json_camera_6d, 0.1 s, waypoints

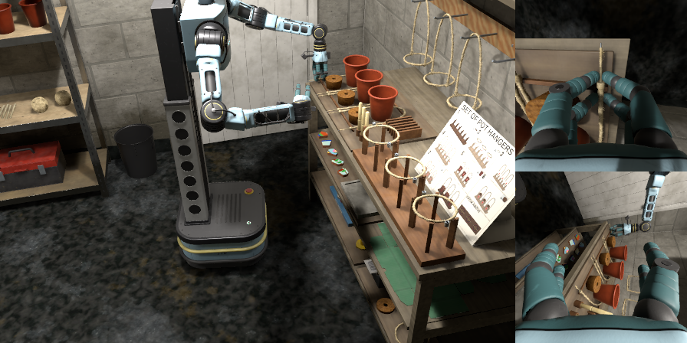R 166 -262 2051, 5 -23 97, 14 -96 -24, 112, tips 19 -66 131, 19 66 131, -19 66 131, -19 -66 131. L 301 -451 2561, 5 90 43, -17 -42 89, 2, tips 18 8 132, 19 -9 132, -19 -10 132, -19 10 132. Base. Camera 1931, -7 -81 -59
{"right": {"position": [0.166, -0.262, 2.051], "rotation": [-0.989, -0.147, 0.019, 0.138, -0.961, -0.239], "gripper": 0.112, "thumb": [0.019, -0.066, 0.131], "index": [0.019, 0.066, 0.131], "middle": [-0.019, 0.066, 0.131], "ring": [-0.019, -0.066, 0.131]}, "left": {"position": [0.301, -0.451, 2.561], "rotation": [-0.985, 0.114, -0.129, -0.165, -0.418, 0.893], "gripper": 0.002, "thumb": [0.018, 0.008, 0.132], "index": [0.019, -0.009, 0.132], "middle": [-0.019, -0.010, 0.132], "ring": [-0.019, 0.010, 0.132]}, "base": [0.000, 0.000, 0.000]}

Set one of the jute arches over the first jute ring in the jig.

{"right": {"position": [0.166, -0.263, 2.052], "rotation": [-0.988, -0.151, 0.022, 0.142, -0.960, -0.242], "gripper": 0.112, "thumb": [0.019, -0.066, 0.131], "index": [0.019, 0.066, 0.131], "middle": [-0.019, 0.066, 0.131], "ring": [-0.019, -0.066, 0.131]}, "left": {"position": [0.300, -0.453, 2.557], "rotation": [-0.985, 0.112, -0.129, -0.165, -0.418, 0.893], "gripper": 0.001, "thumb": [0.018, 0.006, 0.131], "index": [0.019, -0.006, 0.131], "middle": [-0.019, -0.006, 0.130], "ring": [-0.019, 0.007, 0.131]}, "base": [0.000, 0.000, 0.000]}
